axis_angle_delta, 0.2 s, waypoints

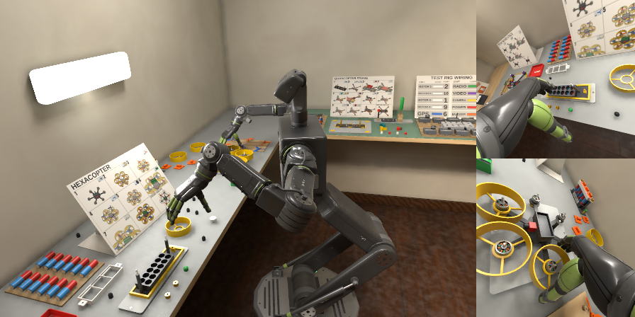R 362 -497 867, -4 -1 -100, 81 58 -4, 96, tips 15 -15 121, 21 111 120, 4 110 123, -12 110 120, -28 105 102. L 401 398 1009, 0 -1 -100, -94 -35 0, 96, tips 15 12 123, 21 -106 124, 4 -106 125, -13 -107 122, -28 -104 102. Base. Camera 135 1319 1590, 10 -91 -39, -99 -7 -8

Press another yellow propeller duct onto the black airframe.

right position: 0.1 0.1 0.0; rotation: -0.92 -0.36 0.17 0.1; thumb: 0.0 0.0 0.0; index: 0.0 -0.2 0.2; middle: 0.0 0.0 0.0; ring: 0.0 0.0 0.0; little: -0.1 0.4 -0.3
left position: 0.0 0.0 0.0; rotation: -0.80 0.58 -0.13 0.1
base: 0.0 0.0 0.0
